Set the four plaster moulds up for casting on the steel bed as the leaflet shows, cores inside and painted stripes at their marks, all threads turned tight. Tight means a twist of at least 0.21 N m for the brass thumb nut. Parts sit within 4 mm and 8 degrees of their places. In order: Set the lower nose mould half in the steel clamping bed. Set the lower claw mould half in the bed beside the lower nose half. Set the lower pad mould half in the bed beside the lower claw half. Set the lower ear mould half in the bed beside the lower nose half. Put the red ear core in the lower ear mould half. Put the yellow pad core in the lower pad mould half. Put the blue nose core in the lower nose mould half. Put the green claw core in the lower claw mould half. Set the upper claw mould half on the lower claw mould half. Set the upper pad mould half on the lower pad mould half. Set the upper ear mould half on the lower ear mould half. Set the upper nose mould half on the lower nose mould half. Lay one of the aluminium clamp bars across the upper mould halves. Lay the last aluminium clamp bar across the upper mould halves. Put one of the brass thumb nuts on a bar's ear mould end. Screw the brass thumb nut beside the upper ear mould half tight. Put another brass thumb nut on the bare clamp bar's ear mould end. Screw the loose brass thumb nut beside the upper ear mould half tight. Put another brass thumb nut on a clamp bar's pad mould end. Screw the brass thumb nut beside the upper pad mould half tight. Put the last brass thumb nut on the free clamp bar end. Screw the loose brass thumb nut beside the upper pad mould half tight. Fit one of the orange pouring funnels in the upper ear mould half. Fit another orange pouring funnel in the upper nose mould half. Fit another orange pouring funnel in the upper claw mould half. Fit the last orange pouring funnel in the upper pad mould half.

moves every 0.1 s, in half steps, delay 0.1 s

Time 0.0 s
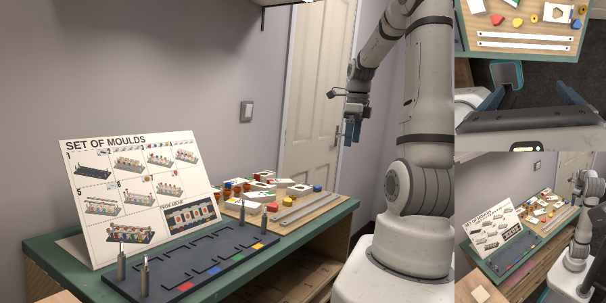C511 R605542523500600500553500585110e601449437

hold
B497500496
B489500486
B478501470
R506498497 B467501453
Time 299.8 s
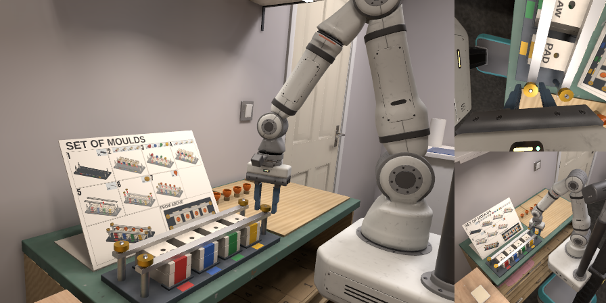C511 R533584471500600500405500530037e581449451

R502498500500382500500
R502498500500382500500
R500500500500404500500
R500500500500450500500
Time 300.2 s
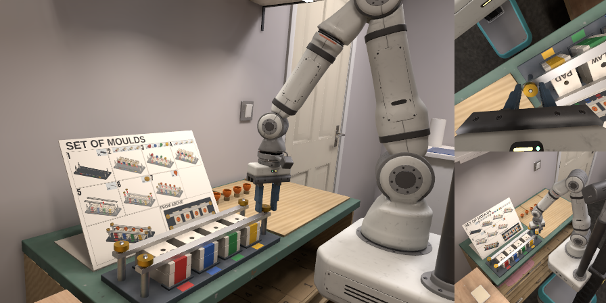C511 R533584471500600500414500449037e581449451

R500500500500486500500
R500500500
R500500500500500500500
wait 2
R500500500500500500485
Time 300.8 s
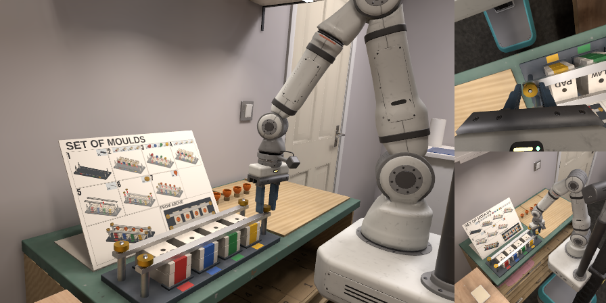C511 R533584471500600500421500438037e581449451

hold
hold
hold
hold
hold
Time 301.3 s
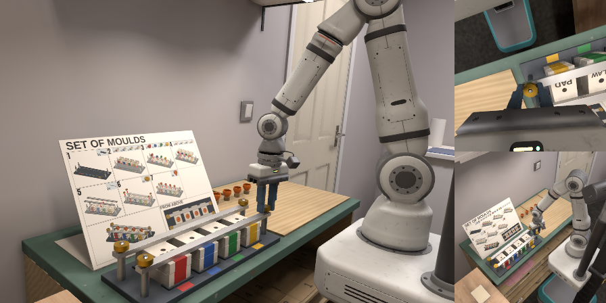C511 R533584471500600500421500438029e581449451

R500500500500522500500
R500500500500566500504
R500500500500602500500
R500500500500614500500
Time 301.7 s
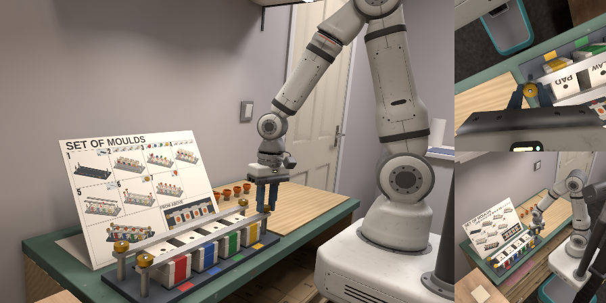C511 R533584471500600500410500456028e581449451

R500500500500616500500
R502500500500616500500
R502500500500618500500
R502500500500618500500
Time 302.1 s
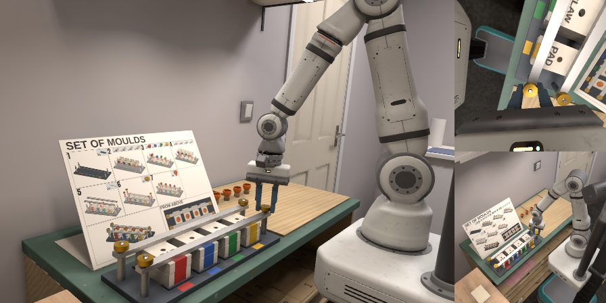C511 R532584471500600500407500537028e581449451

R502500500500618500500
R504500498500616500500
R504500498500616500500
R504500498500618500500
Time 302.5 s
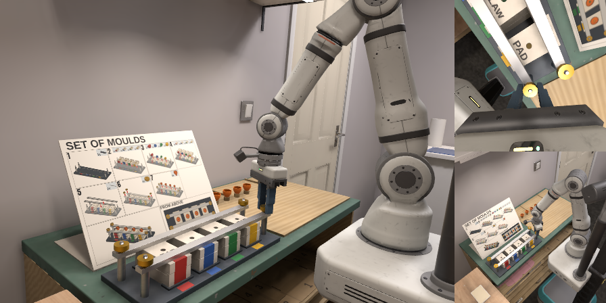C511 R532584472500600500466500594028e581449451

R504500498500618500500
R504500498498618500500
R504500496498618500500
R504500496498616500500
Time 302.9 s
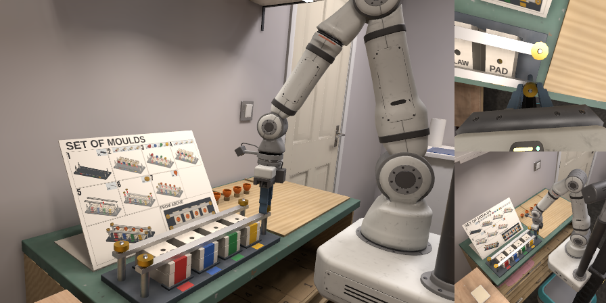C511 R532584472500600500548500588028e581449451

R504500496498616500500
R502500496498618500500
R502500496498618498500
R502500498498618498500
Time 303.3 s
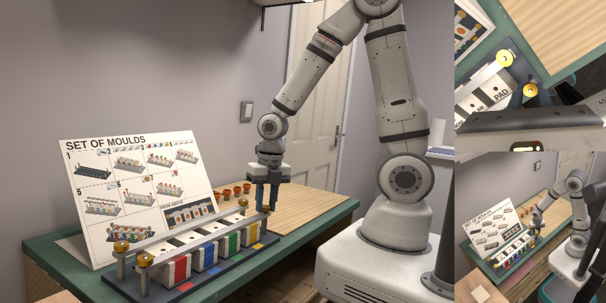C511 R533584472500600500597500522028e581449451

R502500498500616500500
R502500498500616500504
R502500498500618500500
R502500498500618500500
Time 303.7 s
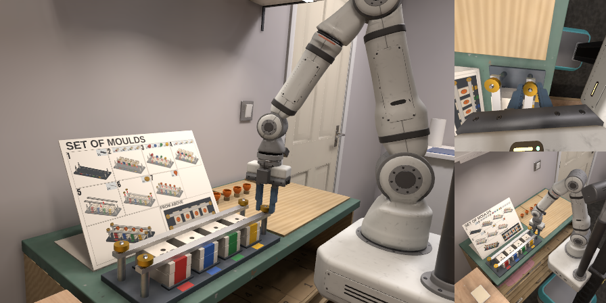C511 R532584472500600500582500442027e581449451

R502500498500618500500
R502500498500616500500
R502500498500596500500
R502500498500552500500
